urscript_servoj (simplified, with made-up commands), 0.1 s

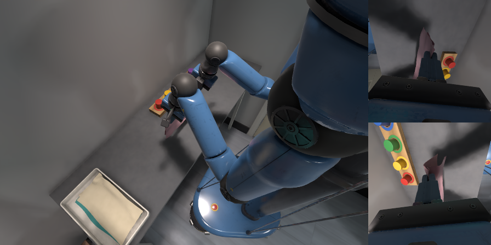R joints -26 -5 131 -9 -111 -66, 400 -95 177, 29 -1 -96, -95 4 -29, 2. L joints -25 -4 130 -7 -110 -71, 408 92 177, 30 -1 -96, 95 -4 30, 3. Torso joints 713. Base. Camera 141 403 748, 31 -47 -83, -84 -54 -1
right: servoj([-0.4526, -0.0890, 2.2908, -0.1495, -1.9329, -1.1491])
right: rq_move(249)
left: servoj([-0.4323, -0.0731, 2.2750, -0.1213, -1.9213, -1.2375])
left: rq_move(248)
set_torso([0.713])
set_base([0.000, 0.000, 0.0000])

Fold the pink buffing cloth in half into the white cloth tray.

right: servoj([-0.4540, -0.0887, 2.2908, -0.1512, -1.9331, -1.1485])
right: rq_move(251)
left: servoj([-0.4300, -0.0755, 2.2776, -0.1200, -1.9199, -1.2390])
left: rq_move(250)
set_base([0.002, -0.001, 0.0650])
